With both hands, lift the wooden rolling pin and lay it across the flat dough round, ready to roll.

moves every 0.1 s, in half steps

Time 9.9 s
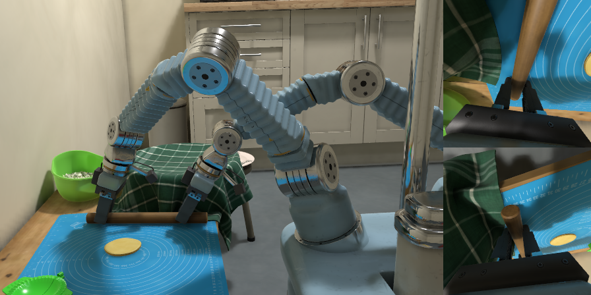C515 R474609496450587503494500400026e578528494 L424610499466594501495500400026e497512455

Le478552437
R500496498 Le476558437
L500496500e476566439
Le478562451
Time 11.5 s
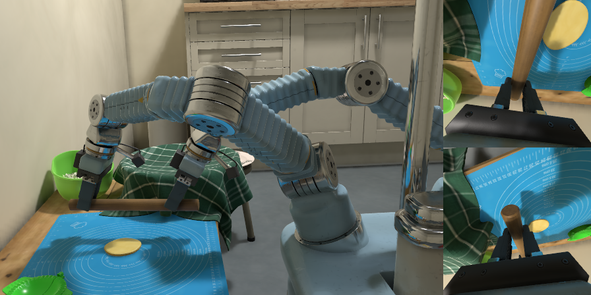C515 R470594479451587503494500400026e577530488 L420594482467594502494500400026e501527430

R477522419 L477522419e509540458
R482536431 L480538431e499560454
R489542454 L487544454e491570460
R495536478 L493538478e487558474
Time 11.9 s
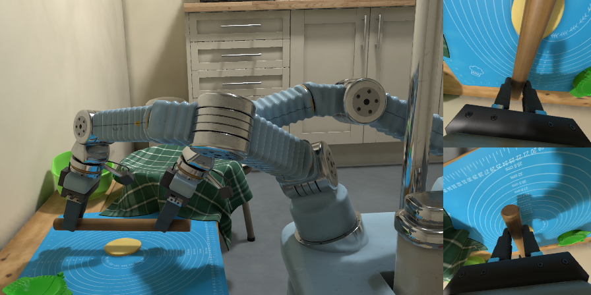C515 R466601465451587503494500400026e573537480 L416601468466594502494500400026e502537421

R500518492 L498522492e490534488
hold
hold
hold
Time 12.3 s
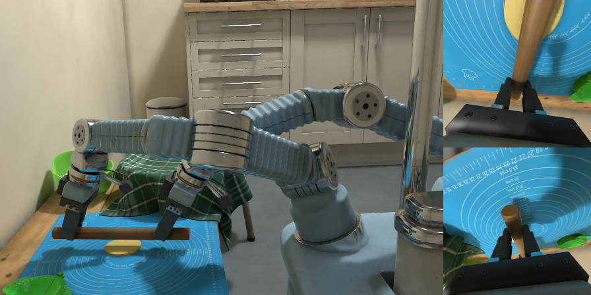C515 R466604464451587503494500400026e572539479 L416604467466594502494500400026e501541420

R500506502 L500508502
R500516500 L500516502
R502518500 L500518502
R502510500 L500512500
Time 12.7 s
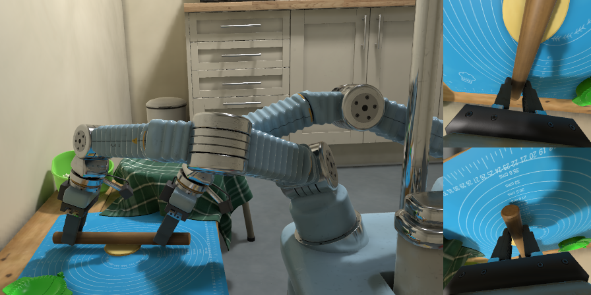C515 R466607464450587503494500400026e572539479 L416607467466594502494500400026e501542420

R502504500 L500506500
hold
hold
R502496500500500500528 L500496502500500500528
R504492500500500500540 L502492500500500502540
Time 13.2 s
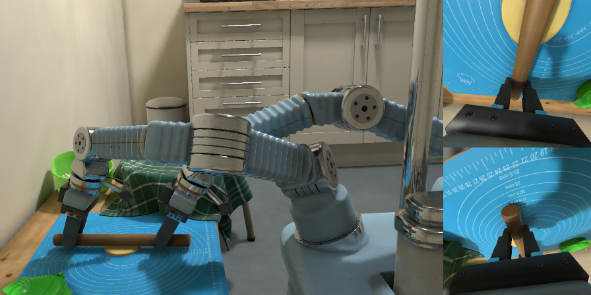C515 R466608464451587503494500400031e572540479 L416608467466594502494500400027e500543420

R508470500500500500537 L506470500500498502540
R516442499500500502540 L512442500500498500540
R526414499500500502532 L518412499500500500536e520470503
R532402499500500500520 L522400499500500500524e524468501
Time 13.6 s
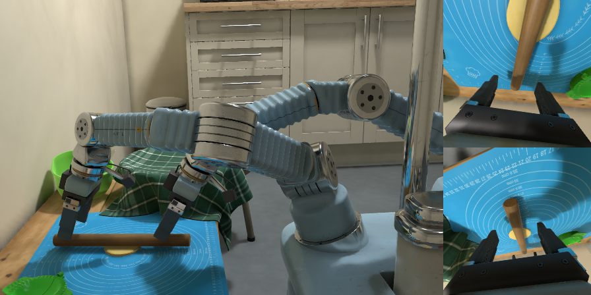C515 R469598464450587503494500400089e575533479 L418598467466594502495500400084e504538420

R532406499 L522404499e522468503
R528424499 L520424499
R518458499 L512458500
L506482500
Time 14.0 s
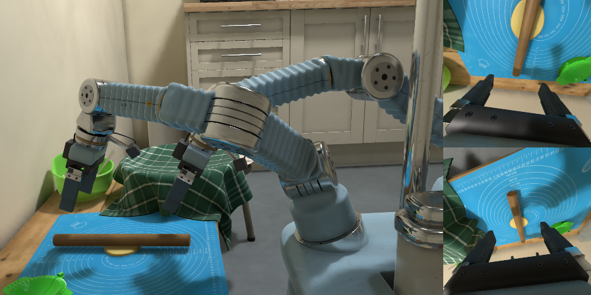C515 R474583464450587503494500400094e581524480 L422583467466594502495500400094e508533420

R502498502
hold
hold
hold
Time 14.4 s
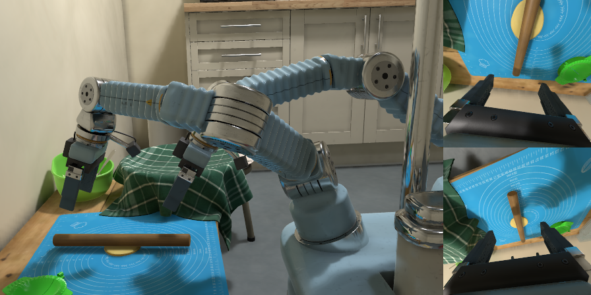C515 R474583464450587503494500400094e581524480 L422583467466594502495500400094e508533421

hold
hold
hold
hold
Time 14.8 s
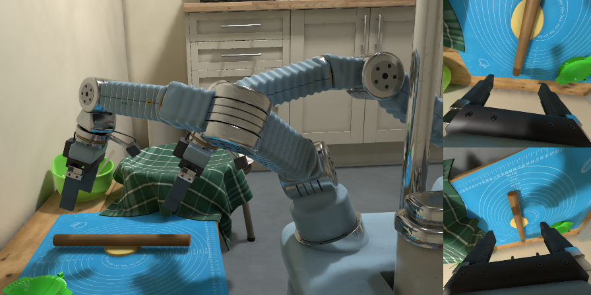C515 R474583464450587503494500400094e581524480 L422583467466594502495500400094e508533421

done
